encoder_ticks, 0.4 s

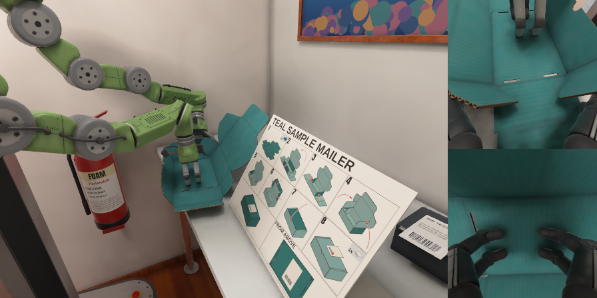R joints -40 4 45 41 32 -107 -11, 453 107 1, 5 1 -100, 9 100 1, 47, tips 18 -32 130, 18 31 130, -18 32 131, -18 -32 131. L joints 27 32 30 9 73 -126 -1, 500 282 19, -20 -63 -75, -96 28 2, 126, tips 18 100 127, 18 -103 128, -18 -102 129, -18 103 129. Torso joints 730. Base. Camera 375 -710 490, 22 88 -42, 96 -27 -7
1594,2099,2558,2516,2418,834,1925,47,18,-32,130,18,31,130,-18,32,131,-18,-32,131,2358,2407,2393,2145,2876,619,2033,126,18,100,127,18,-103,128,-18,-102,129,-18,103,129,730,0,0,2048

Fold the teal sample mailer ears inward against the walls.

1592,2104,2518,2533,2403,851,1918,44,18,-33,134,18,26,132,-18,32,131,-18,-33,132,2380,2207,2524,2278,2972,536,2149,126,18,101,127,18,-102,128,-18,-102,128,-18,102,128,731,0,0,2048
